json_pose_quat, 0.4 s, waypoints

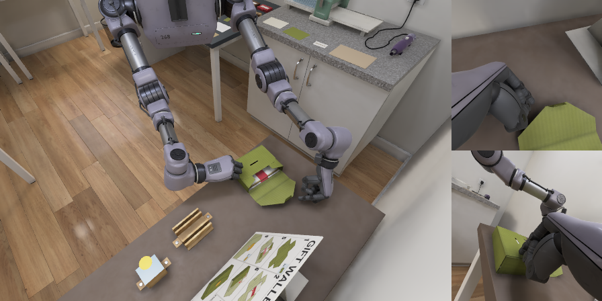R 582 117 46, -18 62 -77, 4 78 62, 0, tips 21 44 81, 20 48 125, 5 43 74, -11 40 66, -27 38 60. L 717 312 20, -8 -64 -76, -77 -44 46, 0, tips 21 -44 80, 20 -47 125, 5 -44 75, -11 -40 66, -27 -37 60. Base. Camera 1062 3 765, -62 10 -78, 18 98 -2
{"right": {"position": [0.582, 0.117, 0.046], "rotation": [0.091, 0.009, -0.940, -0.329], "gripper": 0.000, "thumb": [0.021, 0.044, 0.081], "index": [0.020, 0.048, 0.125], "middle": [0.005, 0.043, 0.074], "ring": [-0.011, 0.040, 0.066], "little": [-0.027, 0.038, 0.060]}, "left": {"position": [0.717, 0.312, 0.020], "rotation": [0.325, 0.842, -0.415, 0.111], "gripper": 0.000, "thumb": [0.021, -0.044, 0.080], "index": [0.020, -0.047, 0.125], "middle": [0.005, -0.044, 0.075], "ring": [-0.011, -0.040, 0.066], "little": [-0.027, -0.037, 0.060]}, "base": [0.000, 0.000, 0.000]}

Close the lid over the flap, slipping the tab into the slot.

{"right": {"index": [0.020, 0.051, 0.126], "ring": [-0.011, 0.040, 0.067]}, "left": {"position": [0.710, 0.291, 0.024], "thumb": [0.021, -0.044, 0.081], "middle": [0.005, -0.043, 0.075]}}
